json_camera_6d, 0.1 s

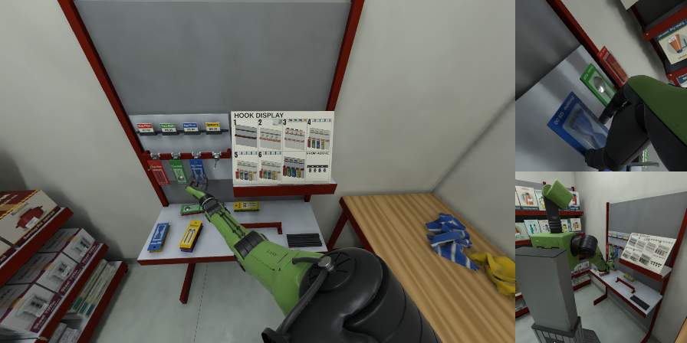R -287 24 832, -4 -83 56, -100 3 -3, 25, tips 15 19 124, 15 74 125, 6 45 63, -10 43 56. Base. Head -44 38. Camera 832, 0 -79 -62
{"arm": {"position": [-0.287, 0.024, 0.832], "rotation": [-0.007, 0.559, 0.829, -0.999, 0.033, -0.031], "gripper": 0.025, "thumb": [0.015, 0.019, 0.124], "index": [0.015, 0.074, 0.125], "middle": [0.006, 0.045, 0.063], "ring": [-0.010, 0.043, 0.056]}, "base": [0.000, 0.000, 0.000], "head": [-0.775, 0.664]}

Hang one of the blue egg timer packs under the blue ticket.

{"arm": {"position": [-0.287, 0.025, 0.834], "rotation": [-0.007, 0.560, 0.829, -0.999, 0.032, -0.030], "gripper": 0.010, "thumb": [0.015, 0.026, 0.123], "index": [0.016, 0.066, 0.123], "middle": [0.006, 0.045, 0.063], "ring": [-0.010, 0.043, 0.056]}, "base": [0.000, 0.000, 0.000], "head": [-0.774, 0.665]}
